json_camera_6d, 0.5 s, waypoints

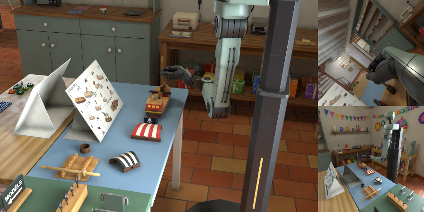R 25 -193 2108, -100 2 -5, -5 -52 85, 3, tips 20 46 149, 27 69 150, 5 67 150, -13 49 79. Base. Camera 963, 1 -89 -45
{"arm": {"position": [0.025, -0.193, 2.108], "rotation": [0.012, -0.852, -0.523, -0.054, -0.523, 0.851], "gripper": 0.003, "thumb": [0.020, 0.046, 0.149], "index": [0.027, 0.069, 0.150], "middle": [0.005, 0.067, 0.150], "ring": [-0.013, 0.049, 0.079]}, "base": [0.000, 0.000, 0.000]}

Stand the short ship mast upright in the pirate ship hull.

{"arm": {"position": [0.024, -0.183, 2.112], "rotation": [0.026, -0.845, -0.534, -0.062, -0.535, 0.843], "gripper": 0.000, "thumb": [0.019, 0.057, 0.145], "index": [0.027, 0.064, 0.149], "middle": [0.005, 0.062, 0.148], "ring": [-0.014, 0.049, 0.079]}, "base": [0.000, 0.000, 0.000]}
